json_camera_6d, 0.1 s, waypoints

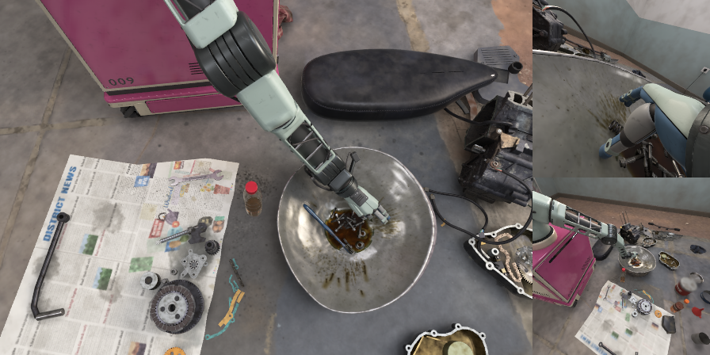R 307 89 1034, 44 36 82, 58 58 -57, 79, tips 12 -5 104, 20 86 105, 6 86 105, -8 34 54, -18 33 49. Camera 1091, 0 -35 -94
{"arm": {"position": [0.307, 0.089, 1.034], "rotation": [0.684, -0.728, -0.045, 0.583, 0.583, -0.566], "gripper": 0.079, "thumb": [0.012, -0.005, 0.104], "index": [0.020, 0.086, 0.105], "middle": [0.006, 0.086, 0.105], "ring": [-0.008, 0.034, 0.054], "little": [-0.018, 0.033, 0.049]}}

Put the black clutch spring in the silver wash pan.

{"arm": {"position": [0.305, 0.088, 1.032], "rotation": [0.684, -0.728, -0.043, 0.581, 0.580, -0.571], "gripper": 0.080, "thumb": [0.013, -0.012, 0.102], "index": [0.020, 0.086, 0.105], "middle": [0.006, 0.086, 0.105], "ring": [-0.008, 0.034, 0.055], "little": [-0.018, 0.033, 0.049]}}
